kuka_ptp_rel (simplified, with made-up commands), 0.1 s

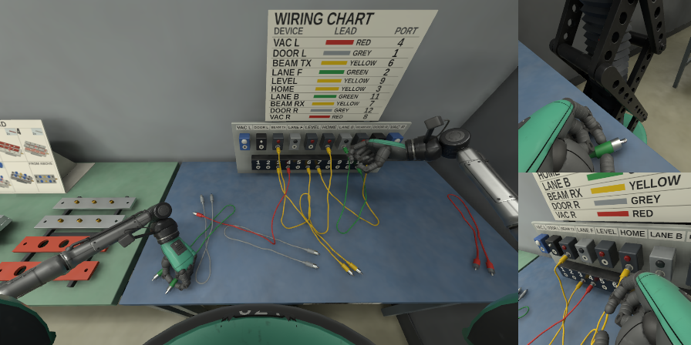R joints 20 53 -8 85 103 -72 2, 484 -295 222, -22 72 -66, 97 25 -6, 12, tips 17 28 106, 17 66 108, 6 44 74, -10 41 66, -21 39 59. L joints 19 52 -49 93 92 -96 -76, 205 250 -3, -51 23 -83, 42 91 -1, 4, tips 18 -32 106, 18 -60 108, 7 -43 74, -10 -40 66, -21 -39 60. Torso joints 386. Base. Head 0 45. Camera 88 0 596, 70 0 -72, 0 -100 0

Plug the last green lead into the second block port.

R: GRIP(12.2)
L: GRIP(5.4)
L: SET_thumb({thumb_x 0.2, thumb_y 2.2, thumb_z 0.0})
